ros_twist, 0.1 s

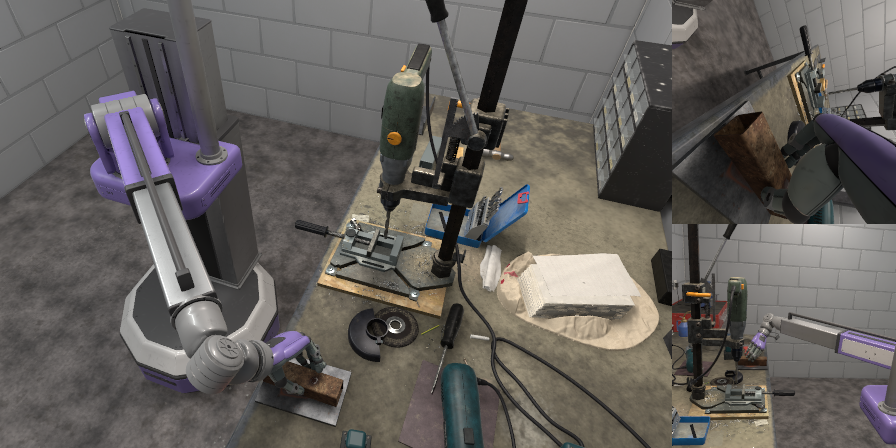R 464 670 907, -2 54 -84, -100 -3 0, 34, tips 17 17 122, 22 66 123, 4 66 123, -12 58 119, -28 59 108. Camera 840 853 1718, -67 -23 -70, -34 94 2

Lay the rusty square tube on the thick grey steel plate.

twist: {linear: {x: -0.001, y: -0.002, z: -0.008}, angular: {x: 0.00, y: 0.00, z: 0.00}}
gripper: {position: 0.020}
thumb: {thumb_x: -0.009, thumb_y: -0.160, thumb_z: 0.050}
index: {index_x: 0.000, index_y: 0.110, index_z: 0.030}
middle: {middle_x: 0.000, middle_y: 0.050, middle_z: 0.010}
ring: {ring_x: 0.000, ring_y: 0.000, ring_z: 0.000}
little: {little_x: 0.000, little_y: 0.000, little_z: 0.000}
